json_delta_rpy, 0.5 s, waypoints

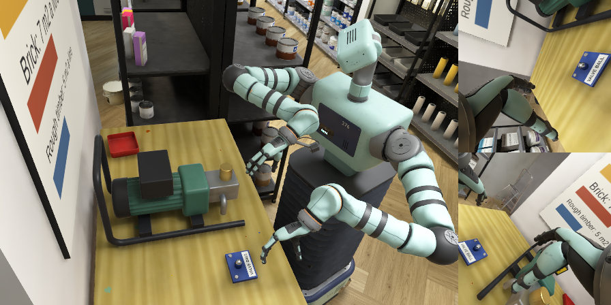R 457 23 271, 31 -1 -95, 95 -4 31, 81, tips 13 -10 103, 20 89 104, 5 90 105. L 555 250 183, 23 30 -92, -89 44 -8, 81, tips 13 10 103, 20 -89 104, 6 -90 105. Base. Camera 1013 571 963, -47 -61 -63, -83 56 7

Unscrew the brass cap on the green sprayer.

{"right": {"position": {"x": -0.1, "y": -2.0, "z": 0.2}, "rotation": {"roll": 0.1, "pitch": 0.0, "yaw": 0.0}, "thumb": {"thumb_x": -0.1, "thumb_y": 0.0, "thumb_z": 0.0}, "index": {"index_x": 0.1, "index_y": 0.1, "index_z": 0.0}, "middle": {"middle_x": 0.1, "middle_y": 0.0, "middle_z": 0.0}}, "left": {"position": {"x": -0.2, "y": -1.9, "z": 0.4}, "thumb": {"thumb_x": -0.1, "thumb_y": -0.1, "thumb_z": 0.0}, "index": {"index_x": 0.1, "index_y": -0.1, "index_z": 0.0}, "middle": {"middle_x": 0.1, "middle_y": 0.0, "middle_z": 0.0}}, "base": {"forward": 2.5, "left": -113.6, "turn_left": -2.0}}
